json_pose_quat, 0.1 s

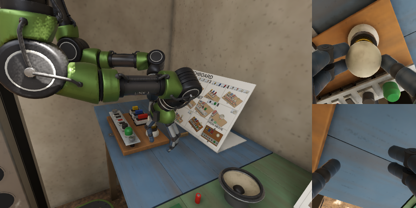R 348 -200 891, 0 0 -100, 43 -90 -1, 60, tips 0 -39 145, 12 38 147, -12 38 147. L 391 -67 924, 0 0 -100, -62 -79 0, 36, tips 0 27 145, 12 -26 146, -12 -26 146. Base. Camera 73 -599 1226, 49 79 -36, 85 -52 3
{"right": {"position": [0.348, -0.200, 0.891], "rotation": [0.003, -0.976, -0.220, 0.001], "gripper": 0.060, "thumb": [0.000, -0.039, 0.145], "index": [0.012, 0.038, 0.147], "middle": [-0.012, 0.038, 0.147]}, "left": {"position": [0.391, -0.067, 0.924], "rotation": [0.002, -0.945, 0.327, 0.000], "gripper": 0.036, "thumb": [0.000, 0.027, 0.145], "index": [0.012, -0.026, 0.146], "middle": [-0.012, -0.026, 0.146]}, "base": [0.000, 0.000, 0.000]}

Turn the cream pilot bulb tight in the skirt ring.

{"right": {"position": [0.348, -0.199, 0.891], "rotation": [0.002, -0.976, -0.220, 0.001]}, "left": {"position": [0.392, -0.066, 0.924], "rotation": [0.003, -0.925, 0.380, 0.000], "gripper": 0.021, "thumb": [0.000, 0.023, 0.144], "index": [0.012, -0.023, 0.145], "middle": [-0.012, -0.023, 0.145]}}
